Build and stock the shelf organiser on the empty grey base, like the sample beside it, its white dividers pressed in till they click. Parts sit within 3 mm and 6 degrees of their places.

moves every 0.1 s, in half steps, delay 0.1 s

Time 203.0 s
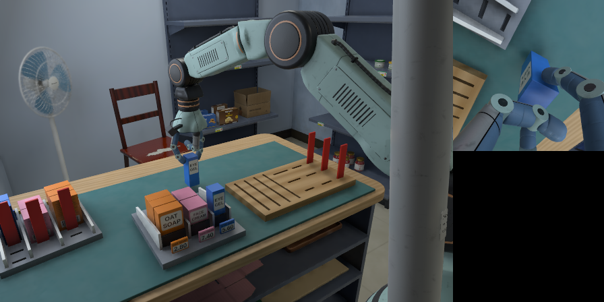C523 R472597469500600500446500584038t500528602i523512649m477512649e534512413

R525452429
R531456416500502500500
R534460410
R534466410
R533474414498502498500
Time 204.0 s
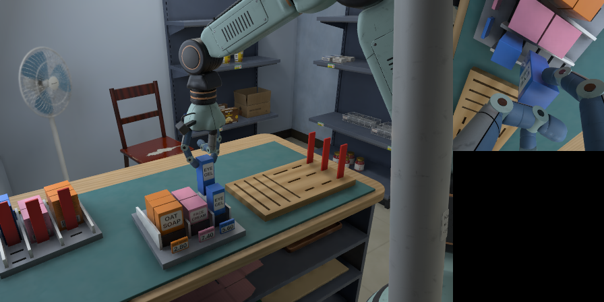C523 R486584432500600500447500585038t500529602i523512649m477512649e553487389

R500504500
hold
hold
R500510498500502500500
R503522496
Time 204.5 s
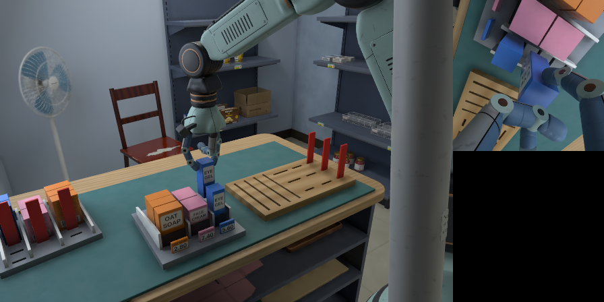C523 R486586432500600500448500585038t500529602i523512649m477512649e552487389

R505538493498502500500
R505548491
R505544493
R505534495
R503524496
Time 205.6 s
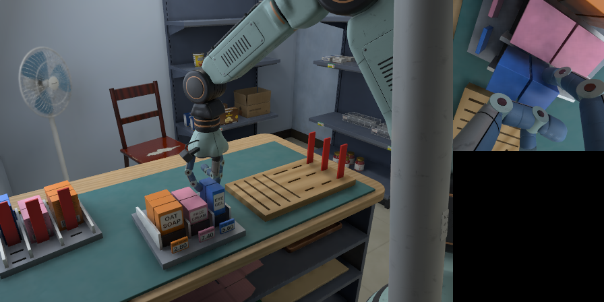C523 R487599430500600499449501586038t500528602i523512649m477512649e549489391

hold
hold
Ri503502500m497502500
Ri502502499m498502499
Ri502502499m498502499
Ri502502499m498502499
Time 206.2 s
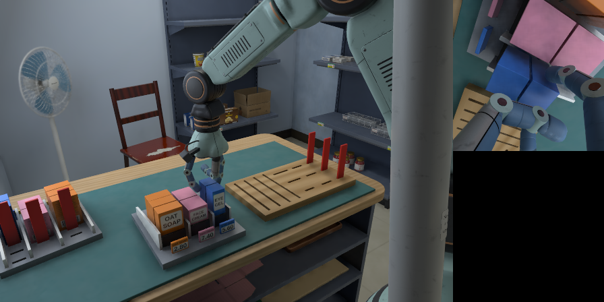C523 R487599430500600499449501586044t500529602i527515649m473515649e549489392

Ri502502499m498502499
Rm498501499
Rm499500499
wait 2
R500490500
R502480500
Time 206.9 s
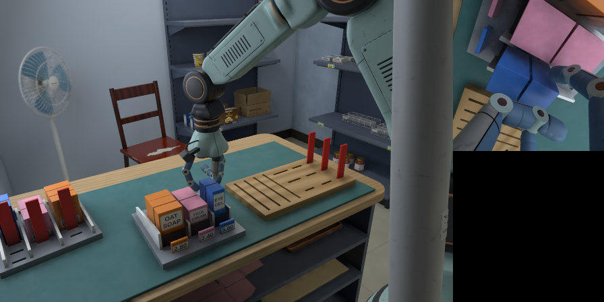C523 R487599430500600499449501586048t500529602i529517647m471517647e549489392

R506468501
R513460506
R534462517
R556468529
R575476538
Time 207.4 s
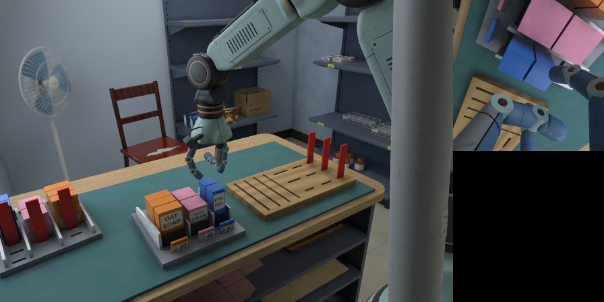C523 R491590431500600499449501586048t500529602i529517647m471517647e554486389

R587484543
R592490546
R592492546
R592494546502498498500
R594494548
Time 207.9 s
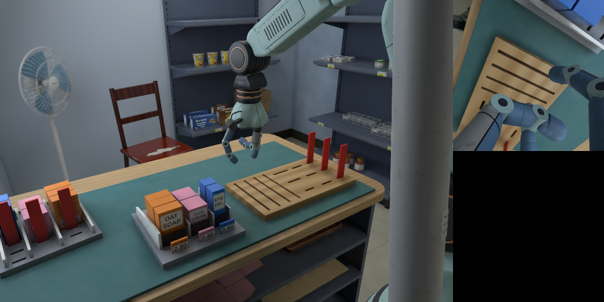C523 R514586443500600499449501586048t500528602i529517647m471517647e565482387

R594494546
R594494546
R594494546
R594494548
R594494548
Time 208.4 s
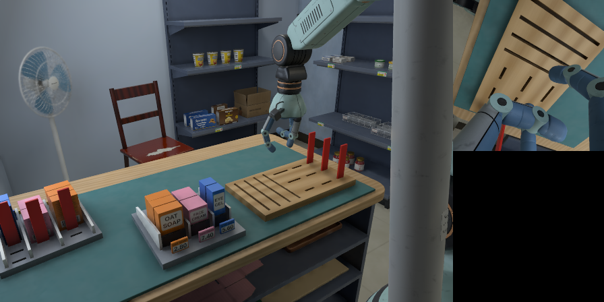C523 R540584455499600499448500585048t500528602i529517647m471517647e572481386

R594494548
R592494546
R594496546
R590500546
R587504543
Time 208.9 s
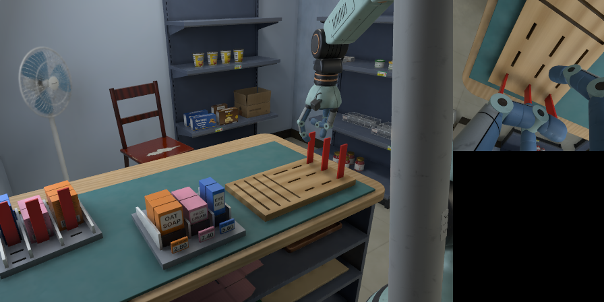C523 R566583468499600499448500585048t500529602i529517647m471517647e575482391

R575512538502498498500
R558520529
R534522517
R513520508
R504510503
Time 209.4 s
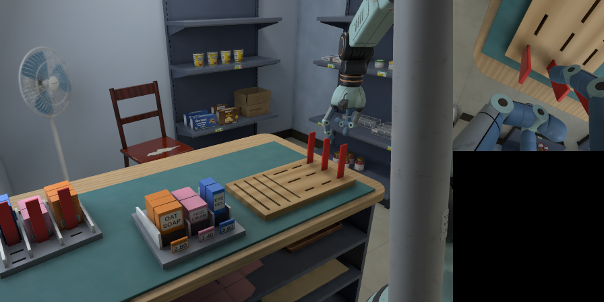C523 R584586477499600500447500585048t500528602i529517647m471517647e579485400

hold
hold
hold
Rt500496511i492495500m509495500
Rt500484527i490494500m510495500
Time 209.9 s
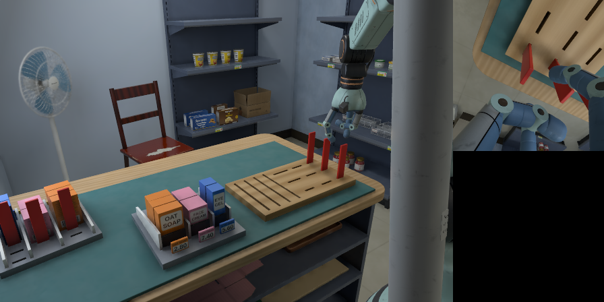C523 R584588477500600500447500585045t500528605i528516647m472516647e579485400

Rt500482528i489494500m510494500
Rt500481520i493496499m507496499
Rt500481514m504498500
Rt500480511
Rt500482507
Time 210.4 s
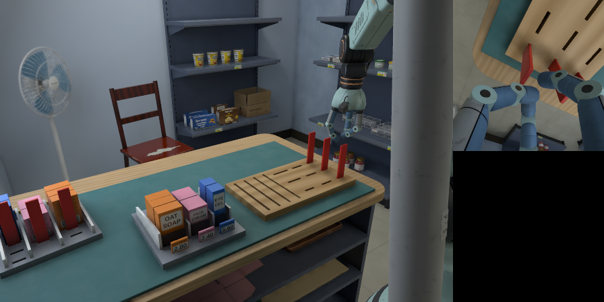C523 R584588477500600500447500585012t500501638i517510647m483510647e579485400

Rt500489501
Rt500494500
Rt500499499
Rt500494505
Rt500494505
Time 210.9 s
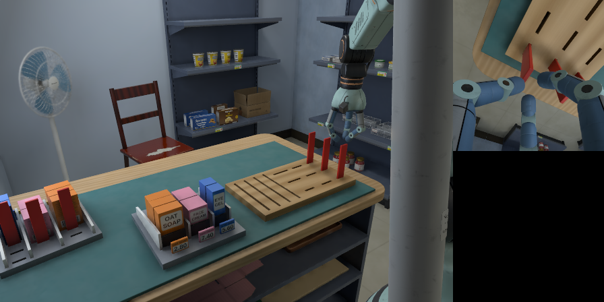C523 R584588477500600500447500585019t500487642i517510646m483510647e579485400

R498502500t500493503i498499499m502499499
R498506500t500499501i499499500m501500500
R496512497
R496522497498502500500
R496528497
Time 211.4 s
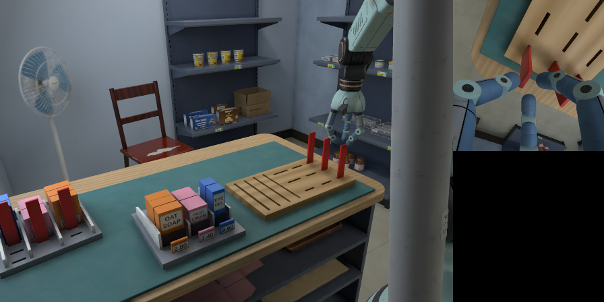C523 R584590477500600500447500585022t500481647i516509646m484510647e579485401

R498524500
R500516500
hold
R500502500
hold
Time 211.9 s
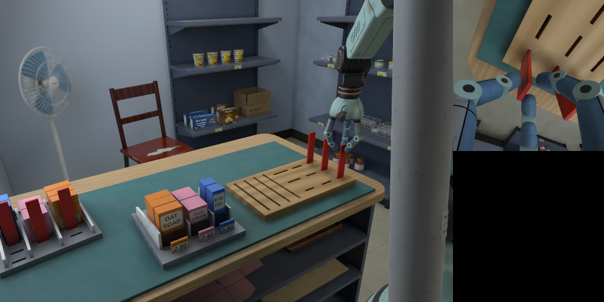C523 R583594477500600499448500585022t500481647i516509646m484510647e579486403

hold
Rt500505500i496498500m505497500
hold
Rt500505500i496498500m505497500
Rt500505500i496497500m505497500
Rt500505500i496497500m505497500
Rt500501499i499499499m502498498
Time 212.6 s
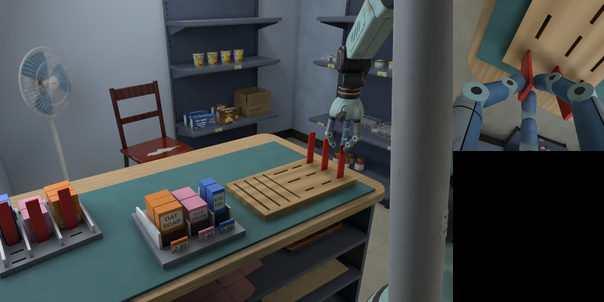C523 R583594477500600499448500585010t500487647i512507647m490507648e579486403

Rt500509495i489493493m512492492
Rt500518489i479487485m521487484
Rt500524485i475484480m525484479
Ri479485482m521484481
R500496500i479485483m521484482
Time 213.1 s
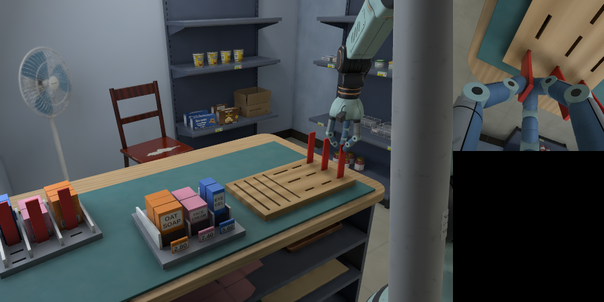C523 R584594477500600499448501585001t500489646i506505644m495505644e579486403

R500486500i480485483
R500470500
R500452500m520483482
R490440497
R477438491
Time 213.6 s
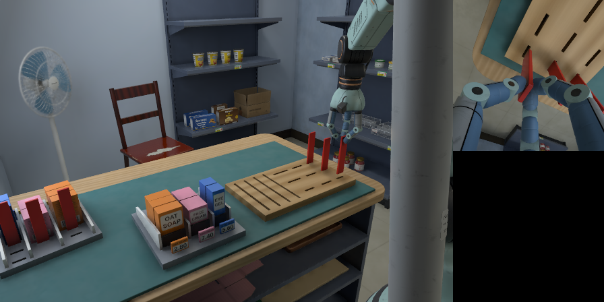C523 R583586477500600500448500585001t500489646i506505644m495505644e579485400

R454446485500500502500
R431464476t500523485i481484483m519482483
R414478469497500504500
R406486468
R400488465497500506500
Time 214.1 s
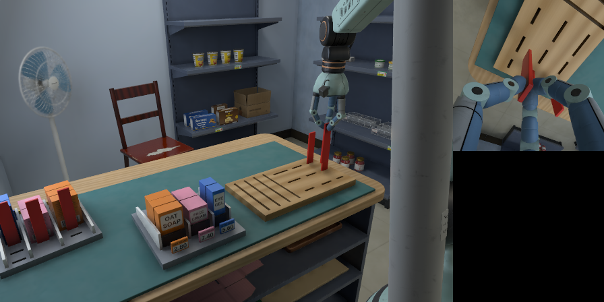C523 R566575471499600499448500585001t500489646i506505644m495505644e576482392

R398488465497500506500
R400490465497500506500i482483484m518482483
R402490467497500506500
R402488467497500506500
R400488465m517481484
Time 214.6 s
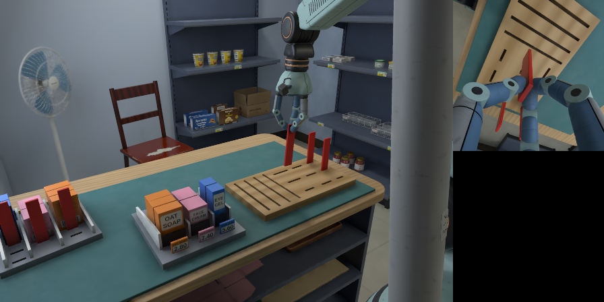C523 R539572461495600497448500585001t500489646i506505644m495505644e572481387

R400490465495500503500
R400490465495500505500
R400490465497500506500
R400488465497498506500
R400490465497500506500t500524484i483483485m516481484
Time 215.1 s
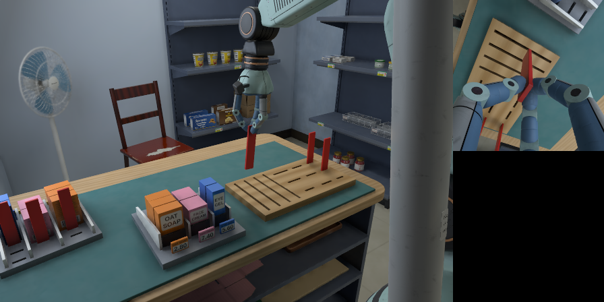C523 R511569452493600495448501585001t500489646i506505644m495505645e567482388

R402490467497500506500
R400490465497500506500
R400488465497500506500
R402490465497500506500
R400490465i484483486m515481485
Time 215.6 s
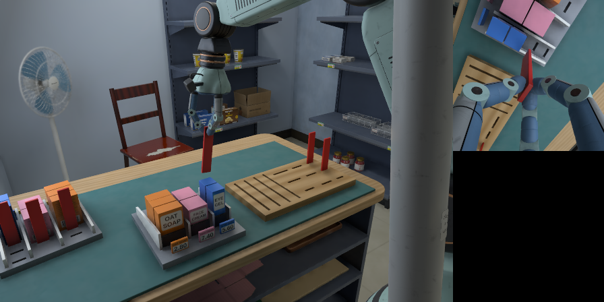C523 R484566442489599492448501585001t500489646i506504644m495504645e557486391

R406492468497500504500
R415494471497500506500
R429508475
R442532479497500504500
R458556486t500525484i485483486m514480486
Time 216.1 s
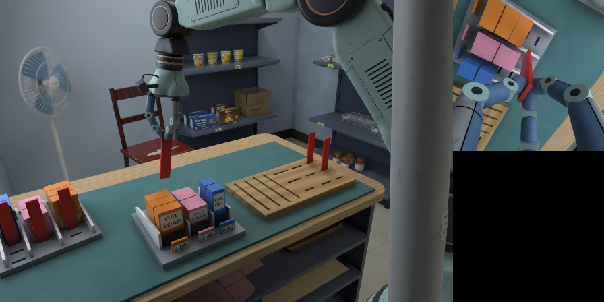C523 R461566434486599491448501585001t500489646i506504644m495504645e543493394

R471572492
R485576494
R492574497
R496558499
R500538500t500525483i486483487m513480486
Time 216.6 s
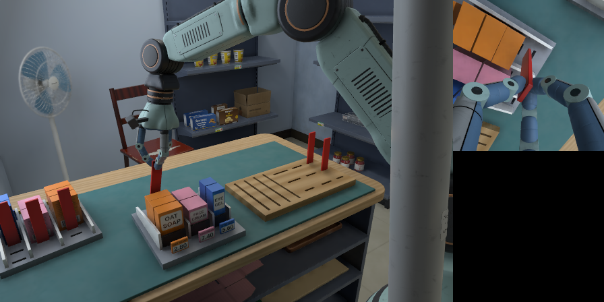C523 R455585432486598490448501585001t500489646i506504644m495504645e536499396

R502518500
R502508500
hold
hold
R503504494i487482487m512480486
R506508487
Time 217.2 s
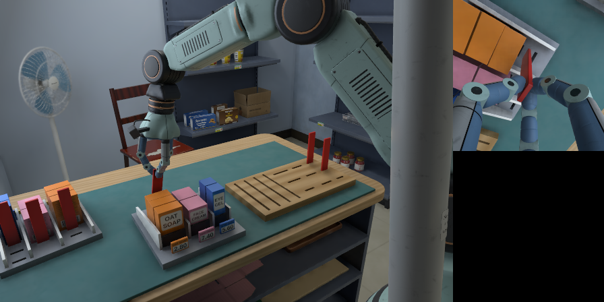C523 R455589432485598490448501585001t500488646i506504644m495504645e535500397

R508510485
R506510489
R503510494498500500500
R502510498t500526482i488482488m511480487
R502508500
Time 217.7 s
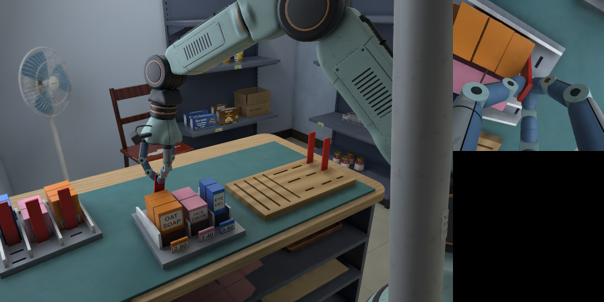C523 R456592429486598490448501585001t500488646i506504644m495504645e536499396

R502504502
R506500503
R506500503502500498500
R494500497505500491500
R483500489511500483500
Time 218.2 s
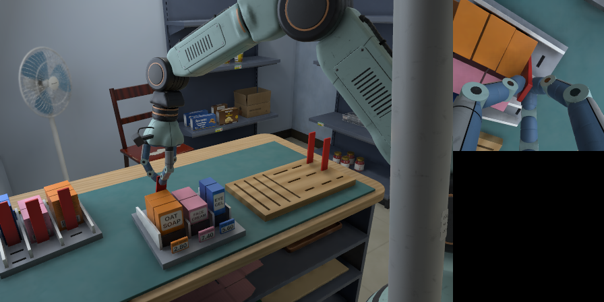C523 R457593430487599490448501585001t500488646i507504644m495504645e535500396

R476500486513500480500
R478502487511500481500
R487506492506500489500
R495508495
R498510498
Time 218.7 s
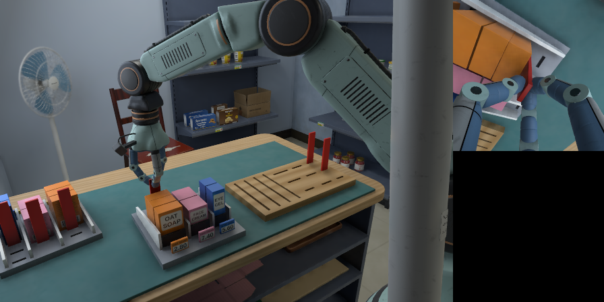C523 R453593427501600498448502585001t500488646i507504644m495504645e528504394

R498510500
R500508500
hold
Rt500527482i489481488m511481488
R500502500
Rt500521487i489489491m511488491
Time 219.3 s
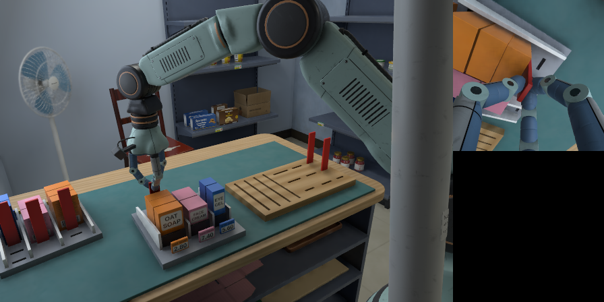C523 R452595427501600499448502585002t500488646i507504644m495504645e527505394

Rt500507496i497495497m503495497
Rt500499500i501500500m499500500
Rt500497500i503501500m497501500
Rt500496500i504502500m495502500
Rt500494500i508504501m490505501
hold
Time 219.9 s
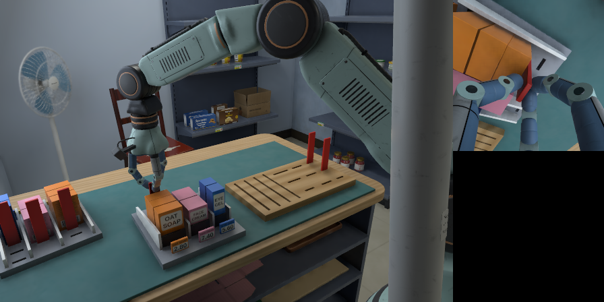C523 R452595427501600498448502585010t500483646i510506645m491506645e527505395

Rt500499500m494503501
R500498500i502501501
R500490500i501501501m499500501
R500478500
R506466503
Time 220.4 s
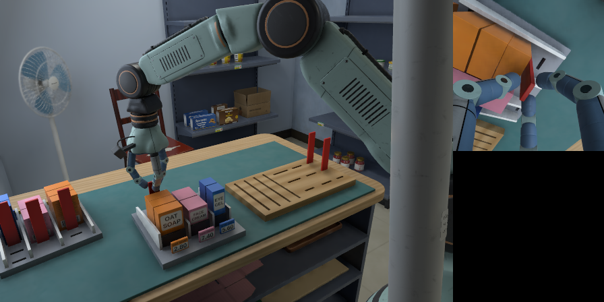C523 R452594427501600498448502585022t500481646i516509646m483510646e528505394

R515460508
R539462520
R562470533
R581482542
R590490548
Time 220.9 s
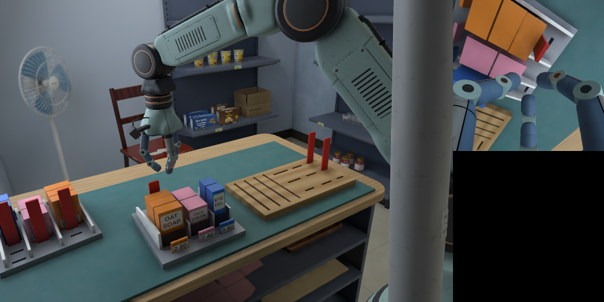C523 R463585432500600499448501585022t500481646i516510647m483510647e535499394

R594494550
R598496551
R598498551
R598498551502500498500
R596498551
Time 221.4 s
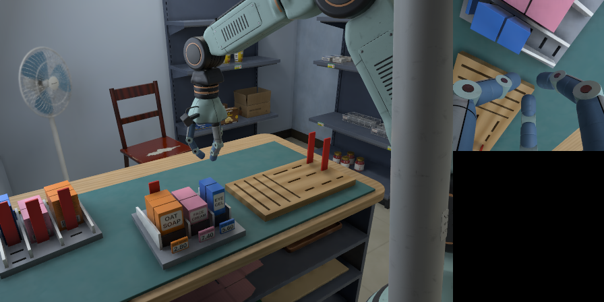C523 R489584446500600498448501585022t500481646i516510647m483510647e550490395

R596498551
R595498553
R597498553
R596498551
R596496551
